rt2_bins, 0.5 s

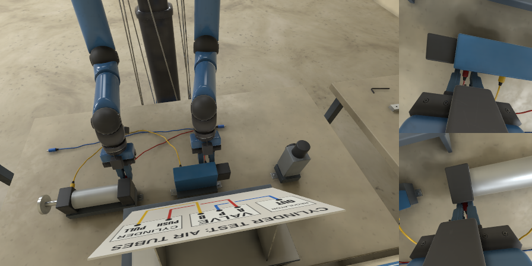R 625 -167 69, 31 0 -95, -1 -100 0, 13. L 625 109 68, 31 -1 -95, -1 -100 0, 25. Base. Camera 988 22 747, -59 10 -80, 18 98 0

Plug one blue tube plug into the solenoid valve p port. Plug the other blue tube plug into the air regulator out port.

0 124 126 132 128 128 129 180 125 128 132 128 128 128 180 128 128 128
